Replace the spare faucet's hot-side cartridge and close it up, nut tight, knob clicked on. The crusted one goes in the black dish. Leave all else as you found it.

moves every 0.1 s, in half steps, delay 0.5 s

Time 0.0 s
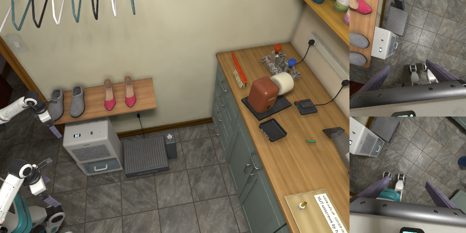C553 R341776348500600500557500418128e312739286 L313784446500600500557500418128e248752430

hold
R500496500 L500496500
R500484500e500486500 L500486500e500486500
R500470500e501468498 L500472500e499468502
R500460500e500458500 L500458500e500458500
R500450500e498458504 L500448500e506458492
R500450500e500458504 L500450500e507458490
R500456500e499460502 L500456500e504458493
R500460500e500460500 L500460500e502458496
R500462500e501460498 L500462500e499460502
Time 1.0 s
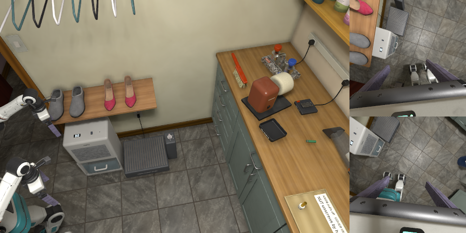C553 R341771348500600500557500418128e312735286 L313779446500600500557500418128e249749430

R500462500e501460498 L500460500e499460502
R500462500e500460500 L500460500e500460500
R500460500e500460500 L500460500e500460500
R500460500e500460500 L500462500e499460502
R500466500e500460496 L500468500e495464511
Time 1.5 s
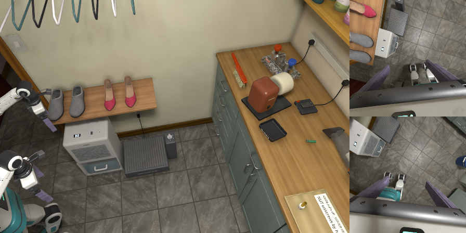C553 R341758348500600500557500418128e311724287 L313766445500600500557500418128e250737428

R500480500e501466494 L500480500e490468515
L502492501e494482508
Le499496502
L500500500
hold
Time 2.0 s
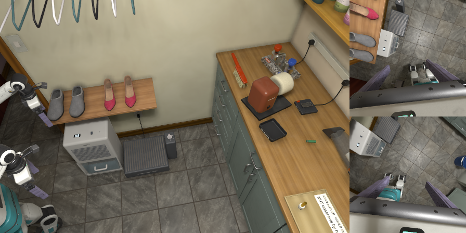C553 R341747348500600500557500418128e312712287 L313755445500600500557500418128e250726428

hold
hold
B503500499
B508500498
B513500497
B517500496
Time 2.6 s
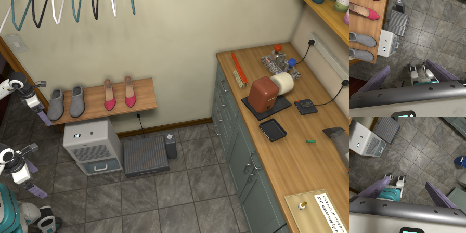C553 R341745348500600500557500418128e312708286 L313754446500600500557500418128e248721430

B522500495
B526500493
B531500492
B535500491
B539499490
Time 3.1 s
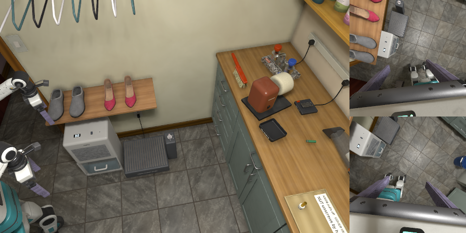C553 R345745350500600500556500417128e314708287 L317754447500600500556500417128e251721432

B543499489
B546499489
B550500488
B553500487
B557499485
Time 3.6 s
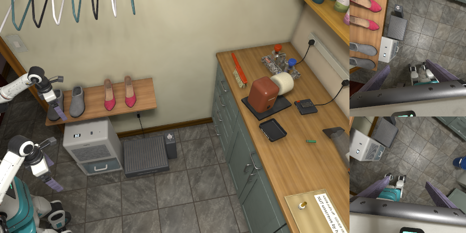C553 R359745356500600500554500416128e325708294 L334754454500600500554500416128e267721440

B559499485
B562499484
B564499484
B567499483
B568499483
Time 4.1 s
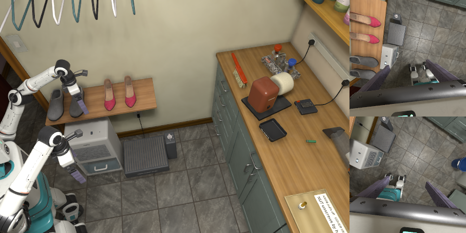C553 R383745365500600500550500413128e346708304 L363754464500600500550500413128e294721453

B570499483
B571499482
B572499482
B572499482
B573498482
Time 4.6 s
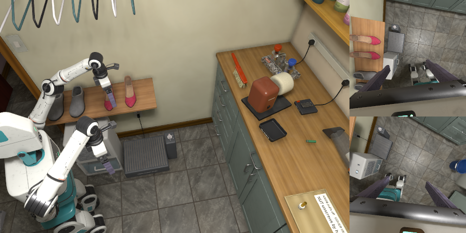C553 R415745374500600500544500410128e373708316 L401754475500600500544500410128e331721468

B573498481
B573499481
B572499482
B571499482
B570499483
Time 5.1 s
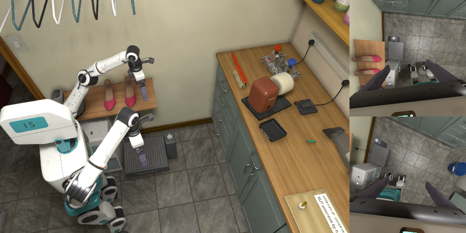C553 R451745383500600500538500407128e405708328 L444754485500600500538500407128e373721482

B569499483
B567499483
B564499483
B562499484
B560499485
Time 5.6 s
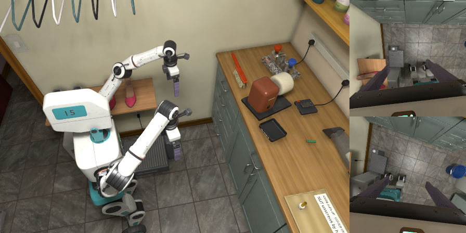C553 R488745389500600500531500405128e438708337 L488754491500600500531500405128e417721494

B557499486
B553499487
B550500488
B547500488
B543500489
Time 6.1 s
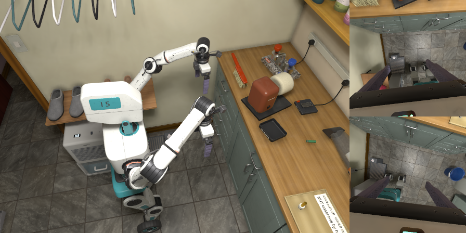C553 R521745393500600500525500403128e469708344 L528754494500600500525500403128e458721501

B539499490
B535499491
B531500492
B527500493
B523500495
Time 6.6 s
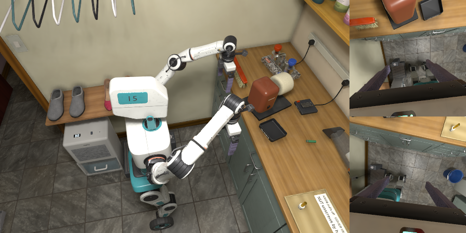C553 R547745394500600500520500402128e494708348 L560754495500600500520500402128e491721505

B518500496
B513500497
B508500498
hold
hold
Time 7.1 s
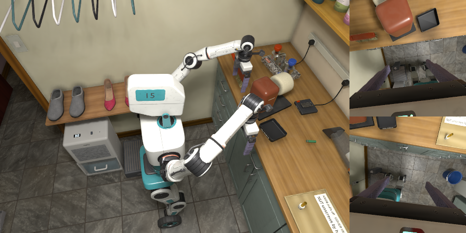C553 R564745394500600500517500401128e510708350 L579754494500600500517500401128e513721507

hold
hold
hold
hold
hold
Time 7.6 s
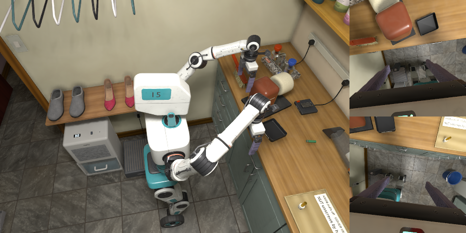C553 R569745394500600500516500401128e515708350 L585754494500600500516500401128e520721508

L469504495500486500500
L436510490500472500500
L418512489500466500500
L419512488500462500500e428472549
L446508491499440502500e447476520
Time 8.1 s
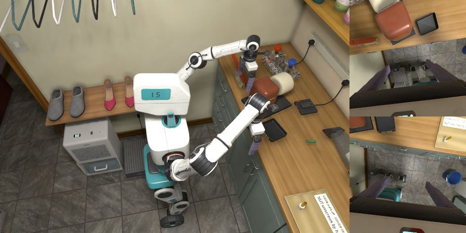C553 R568745394500600500516500401128e515708350 L584754494500600500516500401128e519721508

L479504496497414501500e479490502
L498502499499402502500e498500499
L502500501499398502500e504502497
L503500499500396500500e504502500
L500500500500396500500
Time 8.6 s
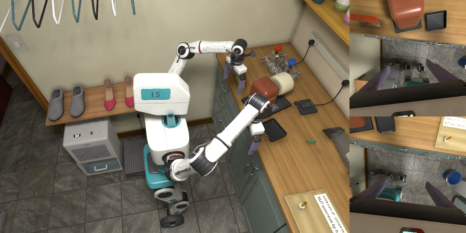C553 R568745394500600500516500401128e515708350 L567756491501600501546500411128e504715520

L500500500500398500500e500498500
L500500500500402500500
L500502500500432500500e499500502
hold
L500500500
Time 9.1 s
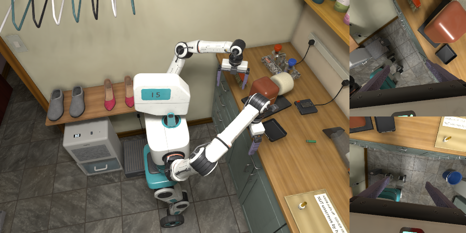C553 R568745394500600500516500401128e515708350 L566757491500600500599500486128e502713521

hold
L500500500498500499500
B502500504
L500500500500500500500 B506500512
L502500501 B512500522
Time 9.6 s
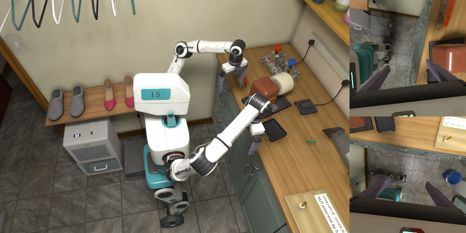C553 R568745394500600500516500401128e515708350 L566757491500600500590500545128e501713520

B518501532
B523501542
R503500504 L500502504 B527501550
B531501557
R501500503 B535502564
B537503569
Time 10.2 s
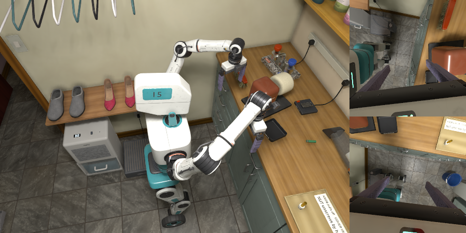C553 R572745398500600500520500402128e520708352 L566757495500600500588500548128e500713522

B539503573
B541503576
B542503578
B542503578
B541503576
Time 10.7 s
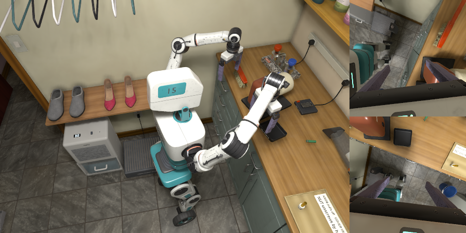C553 R592745424500600500539500408128e550708370 L566757518500600500576500564128e496713532

R497500501 B540503574
B538502571
B535502566
B532502559
B528502552
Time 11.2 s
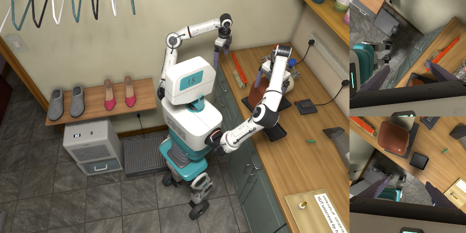C553 R610745469500600500564500423128e586708405 L558757552500600500554500584128e487713544

B524501544
B519500535
R502500496 L501498498 B513500525
L502498496 B508500516
R500498496 L502498496
